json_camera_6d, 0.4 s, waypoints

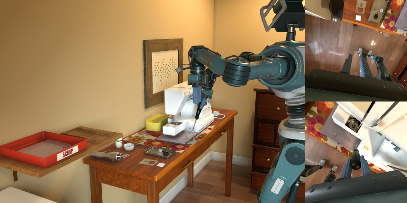R 291 26 1888, -23 90 37, -25 -42 87, 25. L 197 -6 1379, 1 98 22, 49 -20 85, 24. Base. Camera 1382, -2 -98 -21
{"right": {"position": [0.291, 0.026, 1.888], "rotation": [-0.939, -0.108, -0.326, -0.253, -0.423, 0.870], "gripper": 0.025}, "left": {"position": [0.197, -0.006, 1.379], "rotation": [-0.874, -0.095, 0.477, 0.486, -0.196, 0.852], "gripper": 0.024}, "base": [0.000, 0.000, 0.000]}

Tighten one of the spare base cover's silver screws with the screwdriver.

{"right": {"position": [0.290, 0.028, 1.890], "rotation": [-0.939, -0.108, -0.325, -0.252, -0.424, 0.870], "gripper": 0.000}, "left": {"position": [0.197, -0.006, 1.380], "rotation": [-0.874, -0.095, 0.477, 0.486, -0.196, 0.852], "gripper": 0.025}, "base": [0.000, 0.000, 0.000]}
